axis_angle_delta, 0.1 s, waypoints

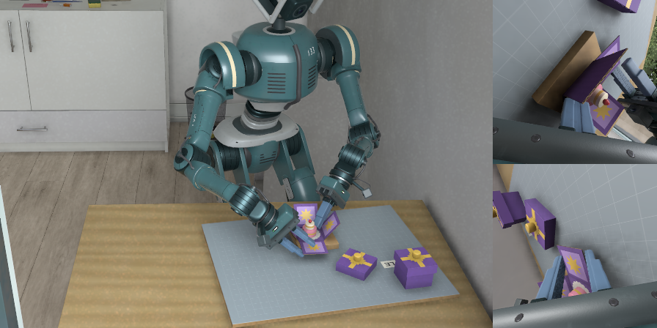R 613 -258 44, 36 67 -65, -28 -59 -76, 30. L 534 -166 43, 26 -66 -71, 26 -66 71, 0. Base. Camera 1807 -1120 1054, -77 44 -47, 48 87 2

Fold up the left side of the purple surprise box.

right position: -0.2 0.2 0.8; rotation: -0.27 -0.56 0.78 12.3; gripper: 3.0
left position: 0.0 0.0 -0.8; rotation: 0.90 0.16 0.40 1.3; gripper: 0.0
base: 0.0 0.0 0.0
